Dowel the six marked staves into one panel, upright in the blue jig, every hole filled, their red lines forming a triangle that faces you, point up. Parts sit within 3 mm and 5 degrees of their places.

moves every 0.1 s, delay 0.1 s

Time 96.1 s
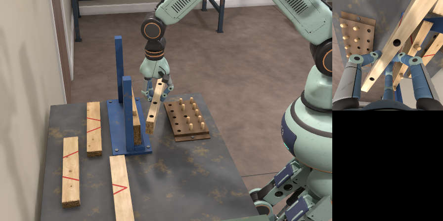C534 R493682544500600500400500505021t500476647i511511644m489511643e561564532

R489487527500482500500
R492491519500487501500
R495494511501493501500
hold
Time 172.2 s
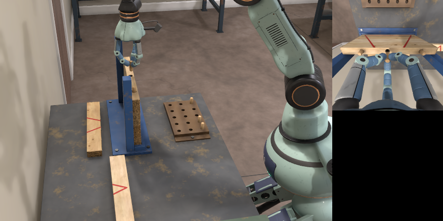C534 R474657553500600500468500405007t500489645i510505645m490506645e559585536

hold
hold
R499504500t500509495i488493493m512494493
R499508500t500508496i491494495m510495495
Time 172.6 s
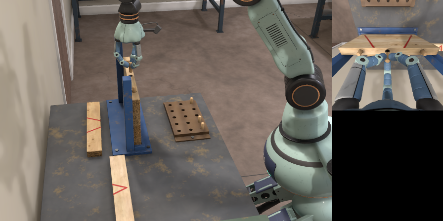C534 R474658553499600500468500405007t500489645i510505645m490506645e559585536

R499510500t500506497i492495496m508496496
R499509500i493496497m507496497
R499509500t500505498i494496497m506496497
R500509500t500504498
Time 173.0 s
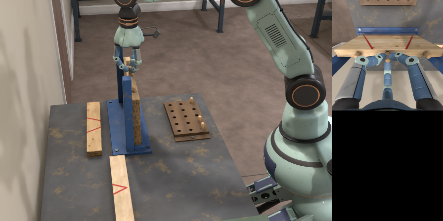C534 R473662553500600500468500405008t500489645i510506646m490506645e558586536

R500509500i494496497m505497497
R500508500i495497497
hold
R500501500t500504498
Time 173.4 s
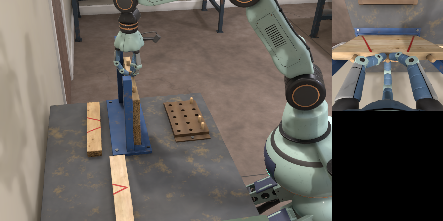C534 R473665553500600500468500405008t500488646i510505645m490506645e558586536

Rm504497498
hold
Rt500503499i497498499m503498499
Rt500501500i499499500m501499500
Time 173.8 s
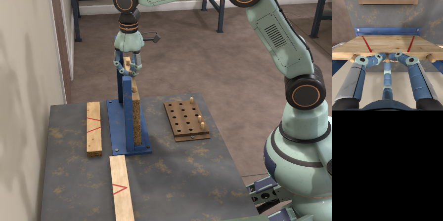C534 R473665553499600500468500405010t500487646i511506646m489506646e558586536

Rt500499500i501501500m499501500
Rt500497500i503502500m498502500
Rt500495500i504503500m496503500
Rt500482500i515509500m485509500
Rt500468500i524514501m476514501
Rt500462499i526515501m474515501
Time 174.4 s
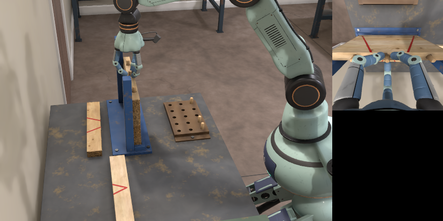C534 R473666553500600500468500405022t500481646i516509646m484510646e558586536

Rt500467496i519511500
Rt500491500
Rt500504502m496502500
Rt500509502
